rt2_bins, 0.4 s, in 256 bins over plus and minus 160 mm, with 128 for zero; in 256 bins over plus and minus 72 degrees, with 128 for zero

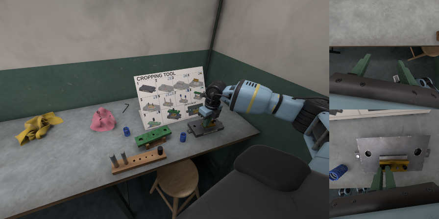R 460 -483 62, 0 0 -100, -3 -100 0, 8. L 461 330 146, 42 -20 -89, -44 -90 0, 68. Base. Head -32 39. Camera 176 -45 547, 66 -41 -63, -53 -85 0

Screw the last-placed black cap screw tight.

0 129 131 128 128 128 72 213 128 128 128 128 128 128 98 128 128 128 128 128
